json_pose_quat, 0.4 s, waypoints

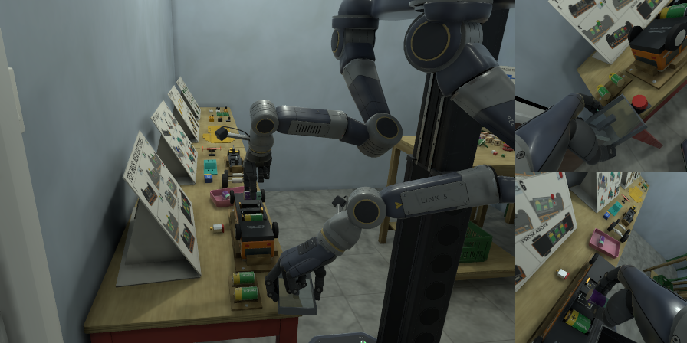R 379 -82 134, 0 21 -98, 2 -98 -21, 21, tips 15 29 124, 24 64 125, 6 65 125, -10 42 56, -22 42 51. L 323 243 46, 0 0 -100, -98 18 0, 68, tips 15 -6 124, 24 -89 126, 6 -89 126, -10 -43 56, -22 -42 51. Base. Camera 496 844 530, -13 -93 -34, -99 13 2
{"right": {"position": [0.379, -0.082, 0.134], "rotation": [0.105, -0.994, -0.008, -0.001], "gripper": 0.021, "thumb": [0.015, 0.029, 0.124], "index": [0.024, 0.064, 0.125], "middle": [0.006, 0.065, 0.125], "ring": [-0.010, 0.042, 0.056], "little": [-0.022, 0.042, 0.051]}, "left": {"position": [0.323, 0.243, 0.046], "rotation": [0.001, 0.642, -0.767, -0.001], "gripper": 0.068, "thumb": [0.015, -0.006, 0.124], "index": [0.024, -0.089, 0.126], "middle": [0.006, -0.089, 0.126], "ring": [-0.010, -0.043, 0.056], "little": [-0.022, -0.042, 0.051]}, "base": [0.000, 0.000, 0.000]}

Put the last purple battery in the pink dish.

{"right": {"position": [0.380, -0.168, 0.141], "rotation": [0.054, -0.977, -0.207, 0.014], "gripper": 0.006, "thumb": [0.017, 0.046, 0.119], "index": [0.023, 0.056, 0.122], "middle": [0.006, 0.057, 0.122], "ring": [-0.011, 0.042, 0.057], "little": [-0.021, 0.041, 0.051]}, "left": {"position": [0.323, 0.243, 0.047], "gripper": 0.053, "thumb": [0.019, -0.054, 0.111], "index": [0.022, -0.064, 0.124], "middle": [0.006, -0.064, 0.121], "ring": [-0.011, -0.042, 0.056]}}
